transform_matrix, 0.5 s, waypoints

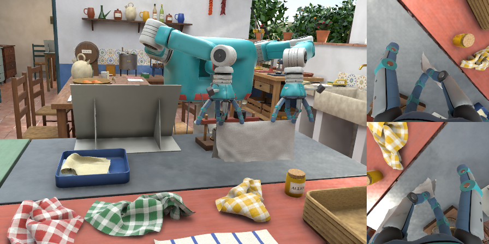R 585 -197 185, 8 -1 -100, -99 8 -8, 0, tips 0 -3 123, 76 0 122, 0 7 123, -76 0 121. L 611 68 188, 20 -4 -98, 98 -7 21, 0, tips 0 5 124, 75 0 122, 0 -8 124, -75 0 122. Base. Camera 1489 -644 452, -91 32 -26, 32 95 4
right matrix: -0.081 -0.993 0.082 0.585 -0.997 0.080 -0.012 -0.197 0.005 -0.082 -0.997 0.185; gripper: 0.000; thumb: 0.000 -0.003 0.123; index: 0.076 0.000 0.122; middle: 0.000 0.007 0.123; ring: -0.076 0.000 0.121
left matrix: 0.077 0.976 0.203 0.611 0.997 -0.070 -0.038 0.068 -0.023 0.205 -0.978 0.188; gripper: 0.000; thumb: 0.000 0.005 0.124; index: 0.075 0.000 0.122; middle: 0.000 -0.008 0.124; ring: -0.075 0.000 0.122
base: 0.000 0.000 0.000

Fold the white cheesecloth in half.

right matrix: -0.084 -0.995 0.051 0.552 -0.996 0.083 -0.010 -0.195 0.005 -0.052 -0.999 0.189; thumb: 0.000 0.025 0.099; index: 0.075 0.000 0.122; middle: 0.000 -0.032 0.083
left matrix: 0.076 0.985 0.153 0.579 0.997 -0.073 -0.025 0.071 -0.014 0.154 -0.988 0.192; thumb: 0.000 -0.028 0.096; index: 0.075 0.000 0.121; middle: 0.000 0.033 0.082; ring: -0.075 0.000 0.121
